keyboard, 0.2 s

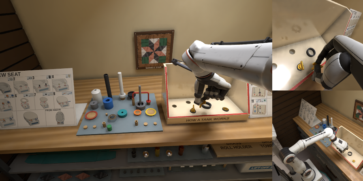R 291 417 509, -1 100 -1, 85 2 52, 0, tips 24 55 154, 27 76 157, 9 64 89, -14 61 80, -31 59 73. Base. Camera 531, -3 54 84, 100 5 0

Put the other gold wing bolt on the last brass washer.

> d48 w10
